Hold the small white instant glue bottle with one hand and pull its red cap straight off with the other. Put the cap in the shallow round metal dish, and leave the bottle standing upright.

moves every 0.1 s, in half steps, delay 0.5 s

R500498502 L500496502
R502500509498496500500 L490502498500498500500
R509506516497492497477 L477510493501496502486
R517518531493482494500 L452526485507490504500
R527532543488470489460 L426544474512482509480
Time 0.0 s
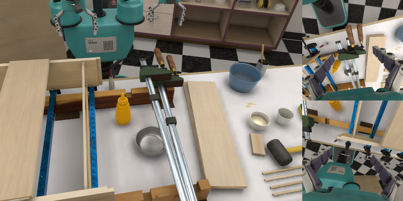C543 R434632486500600500402500481116e396544582 L523633517500600500598500519116e479543610

R534542549485458484463 L403560465518474512500
R533550551482448481466 L392570462523466516480
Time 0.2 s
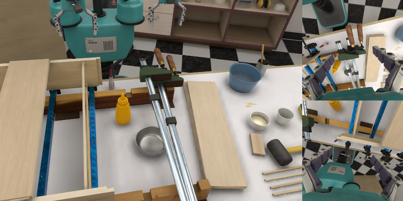C543 R434633486500600500402500480116e396544582 L523633517500600500598500519116e479543610

R530552546480444481500 L390576462526460519500
R525554541480444481479 L391582464528458519484
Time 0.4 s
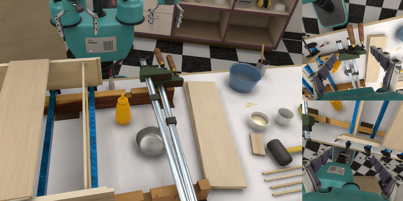C543 R436634488501600498403501477111e395543584 L520635516499600502598500521102e479543608

R524556536480444481500 L397586466528456521500
R523556532480444481500 L403592467530454521500
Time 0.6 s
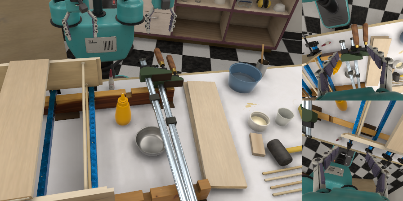C543 R439637492505600495406503466074e393543588 L512640513496600506596502528087e481543603

R522560528478442480500 L411598469530454521500
R523562526478442479500 L417606468528456521500
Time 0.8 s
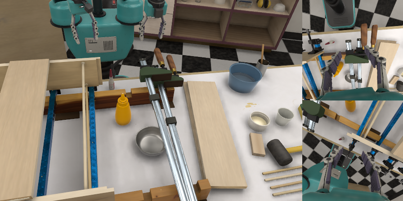C543 R442643497514598489415506447054e392543592 L501649509489598514591504542069e483544595

R523564524480444481500 L427612469526460519500
R524566522482448481500 L435614470525464518500
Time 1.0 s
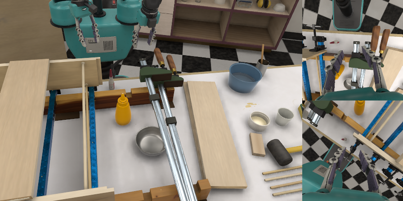C543 R444647499519597487423507437042e391543594 L494654506483597519586505550060e484546585

R520564521485456486500 L448602476519470515500
R519556517488464489500 L459586480514478511500
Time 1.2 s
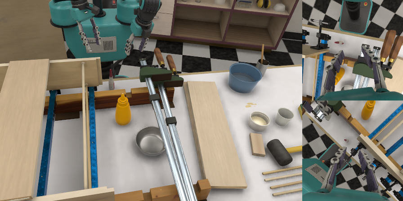C543 R446652501527595485435506424042e391543594 L486663504475594525578505562060e486550575

R513540513492476492500 L475560486509486506500
R508524508495486495500 L485536492503492503500
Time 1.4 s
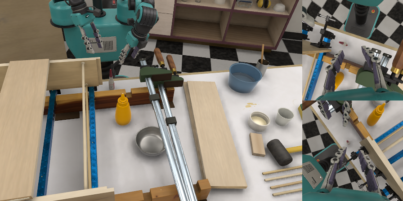C543 R448658503535592484449505414042e392543591 L480672501467590528570503571060e487556564

R503512505 L493516496
hold
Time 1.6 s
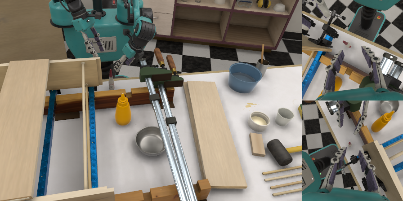C543 R450664505542590485462502408042e394543586 L475682499460586531563501578060e488562555

hold
hold
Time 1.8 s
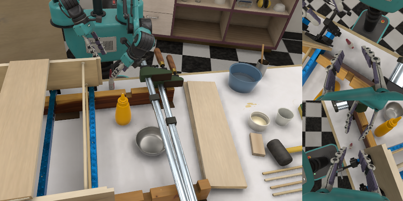C543 R451668506546588486470501405042e396544580 L472688497457584532559500581060e488567549

hold
hold
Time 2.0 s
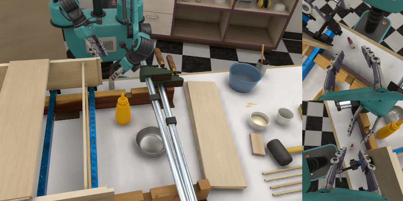C543 R452670506547587486472500404042e397544578 L471690497456584532558500582060e489569548

R500494502 L501496502
L501494502
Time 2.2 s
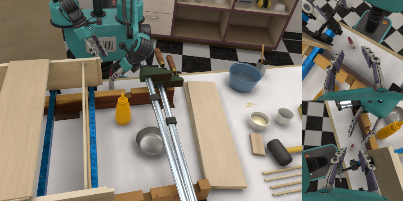C543 R452670506547587486472500404042e397544578 L471690496456584531558500582060e489569547

hold
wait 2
L490512506
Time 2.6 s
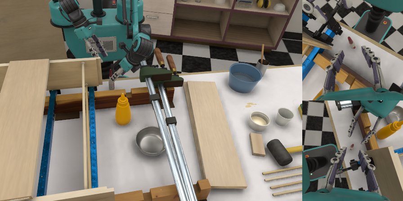C543 R452670506547587486472500404042e397544578 L471690496456584531558500582060e489569547

L481530512502498500500
L466556521
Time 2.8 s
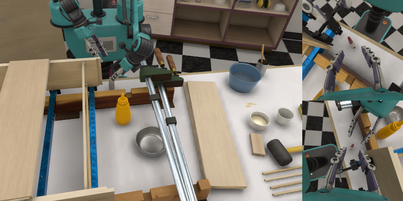C543 R452670506547587486472500404042e397544578 L471690497456584531558500582060e489568548

R501500502 L459570527
R508514500 L459570527
R517532496 L466558523500500502500
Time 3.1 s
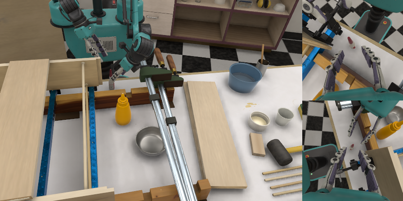C543 R452670506547587486472500404042e397544578 L471690497456584531558500582060e489569547

R531554491500498500500 L478540515
R540572487 L488522509500500500461
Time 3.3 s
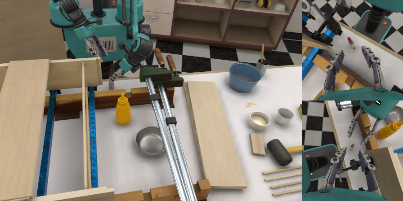C543 R452670506547587486472500404042e397544578 L470693498456584531557500582060e488571545

R540572489 L495508505
R535562492
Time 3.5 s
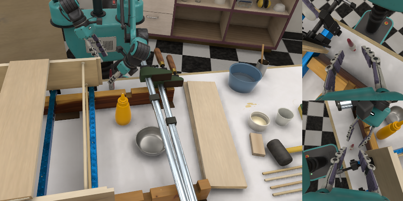C543 R452670506547587486472500404042e397544577 L466700500455584532557499582060e487574542

R521540497 L499498504
R513522499
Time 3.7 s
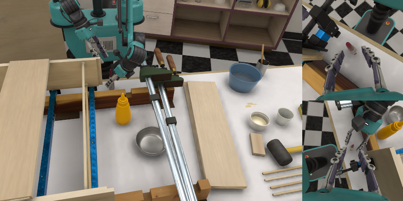C543 R453674505547587486472500404042e400546571 L463705502455584531557500582060e486577540

hold
R502502500
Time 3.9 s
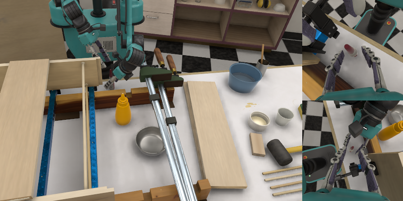C543 R457680504547587487473500404042e405549562 L462707502455583531557500582060e486578539

L500498502500500500492
hold
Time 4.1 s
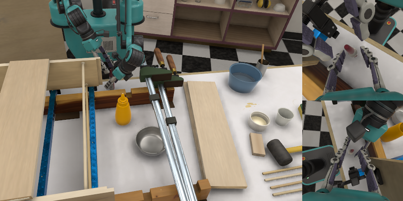C543 R460685503547587487473500404042e409552557 L462707502455584532557500582030e486578539

hold
hold
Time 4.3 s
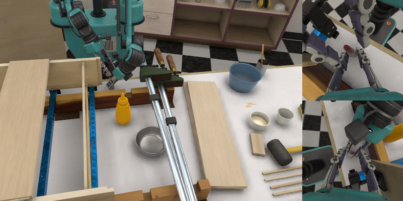C543 R461687503547587487473500404042e410553555 L462707502455584532557500582026e486578539

hold
hold
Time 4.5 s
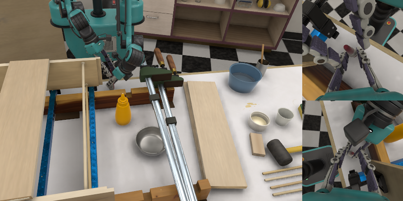C543 R461688503547587487473500404042e410553555 L462707503455584532557500582026e486578539

R500496502500500500460
R500496502500500500460
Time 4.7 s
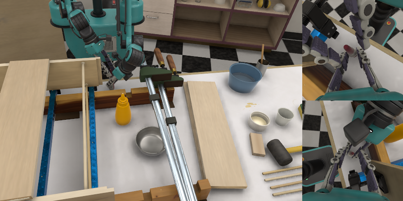C543 R461688503547587487473500404042e410553555 L462707503455584532557500582026e486578539

R500496502500500500460
hold
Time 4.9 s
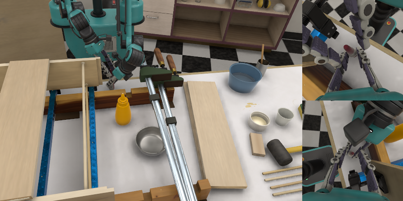C543 R461688503547587487473500404042e410553555 L462707503455584532557500582026e486578539

R500498502500500500470
hold
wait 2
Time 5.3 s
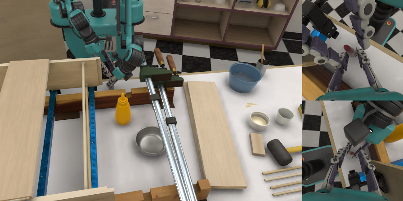C543 R461688503547587487473500404030e410553555 L462707503455584532557499582026e486578539

R500494502
R500490502
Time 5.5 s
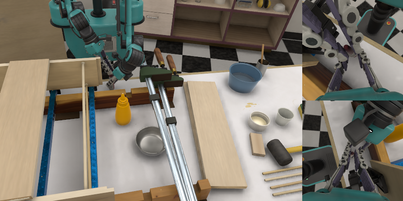C543 R461688503547587487473500404011e410553555 L462707503455584532557499582026e486578539

R500482502
R500472502
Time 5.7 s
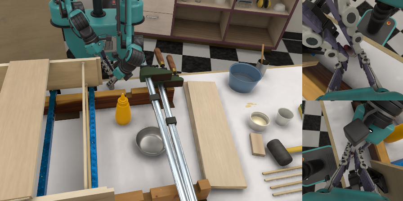C543 R461688503547587487473500404011e410553555 L462707503455584532557500582026e486578539

R498464501
R498462501
R500464502
